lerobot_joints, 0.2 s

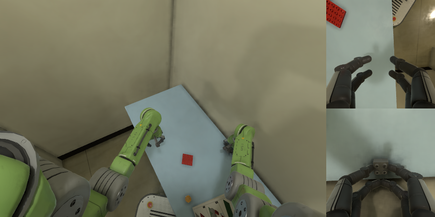R joints 17 14 8 56 150 84 104, 511 -353 26, 9 -12 -99, 80 59 0, 26, tips 19 -20 147, 18 22 147, -18 6 141, -18 -6 142. L joints -12 -29 70 45 33 -105 -16, 433 125 127, 0 0 -100, -49 87 0, 40, tips 19 28 146, 18 -28 146, -18 -27 146, -18 28 146. Torso joints 836. Base. Camera 105 12 933, 57 10 -81, 17 -99 0
{"right_j1.pos": 17.1, "right_j2.pos": 13.6, "right_j3.pos": 8.1, "right_j4.pos": 55.9, "right_j5.pos": 150.5, "right_j6.pos": 83.8, "right_j7.pos": 103.7, "right_grip.pos": 20, "right_thumb_x.pos": 18.7, "right_thumb_y.pos": -19.9, "right_thumb_z.pos": 146.6, "right_index_x.pos": 18.4, "right_index_y.pos": 21.9, "right_index_z.pos": 146.6, "right_middle_x.pos": -18.4, "right_middle_y.pos": 6.3, "right_middle_z.pos": 141.5, "right_ring_x.pos": -18.4, "right_ring_y.pos": -5.9, "right_ring_z.pos": 141.5, "left_j1.pos": -11.5, "left_j2.pos": -29.0, "left_j3.pos": 70.5, "left_j4.pos": 45.2, "left_j5.pos": 33.2, "left_j6.pos": -104.8, "left_j7.pos": -16.0, "left_grip.pos": 31, "left_thumb_x.pos": 18.8, "left_thumb_y.pos": 27.5, "left_thumb_z.pos": 146.2, "left_index_x.pos": 18.4, "left_index_y.pos": -28.1, "left_index_z.pos": 146.3, "left_middle_x.pos": -18.4, "left_middle_y.pos": -27.4, "left_middle_z.pos": 146.4, "left_ring_x.pos": -18.4, "left_ring_y.pos": 27.6, "left_ring_z.pos": 146.2, "t1.pos": 836.0, "forward.pos": 0.0, "left.pos": 0.0, "turn_left.pos": 0.0}

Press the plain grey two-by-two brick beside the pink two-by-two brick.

{"right_j1.pos": 17.3, "right_j2.pos": 10.8, "right_j3.pos": 11.0, "right_j4.pos": 59.7, "right_j5.pos": 149.3, "right_j6.pos": 88.4, "right_j7.pos": 97.8, "right_grip.pos": 8, "right_thumb_x.pos": 18.7, "right_thumb_y.pos": 8.1, "right_thumb_z.pos": 133.6, "right_index_x.pos": 18.4, "right_index_y.pos": -17.1, "right_index_z.pos": 125.6, "right_middle_x.pos": -18.4, "right_middle_y.pos": -13.7, "right_middle_z.pos": 129.5, "right_ring_x.pos": -18.4, "right_ring_y.pos": 14.1, "right_ring_z.pos": 129.5, "left_j1.pos": -11.5, "left_j2.pos": -29.1, "left_j3.pos": 70.5, "left_j4.pos": 45.2, "left_j5.pos": 33.2, "left_j6.pos": -104.8, "left_j7.pos": -16.0, "left_grip.pos": 31, "left_thumb_x.pos": 18.8, "left_thumb_y.pos": 27.6, "left_thumb_z.pos": 146.2, "left_index_x.pos": 18.4, "left_index_y.pos": -28.6, "left_index_z.pos": 146.3, "left_middle_x.pos": -18.4, "left_middle_y.pos": -27.4, "left_middle_z.pos": 146.3, "left_ring_x.pos": -18.4, "left_ring_y.pos": 27.8, "left_ring_z.pos": 146.2, "t1.pos": 836.0, "forward.pos": -0.1, "left.pos": 0.1, "turn_left.pos": 0.0}
